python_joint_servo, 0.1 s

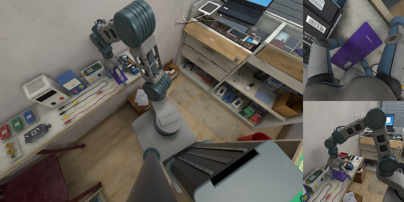R joints 4 -31 13 114 0 53 -72, 532 146 858, -1 0 -100, -16 99 0, 81, tips 0 -50 157, 118 0 143, 0 50 157, -116 0 145. Torso joints 504. Base. Camera -8 137 1452, 36 -18 -92, -45 -89 0
arm.servo_j([0.071, -0.545, 0.232, 1.984, -0.003, 0.930, -1.255])
arm.gripper.move(0.081)
arm.move_thumb(0.000, -0.050, 0.157)
arm.move_index(0.118, 0.000, 0.143)
arm.move_middle(0.000, 0.050, 0.157)
arm.move_ring(-0.116, 0.000, 0.145)
torso.move(0.504)
base.move(0.000, 0.000, 0.000)

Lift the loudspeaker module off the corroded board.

arm.servo_j([0.071, -0.545, 0.232, 1.983, -0.003, 0.931, -1.255])
arm.gripper.move(0.082)
arm.move_index(0.123, 0.000, 0.139)
arm.move_ring(-0.123, 0.000, 0.139)
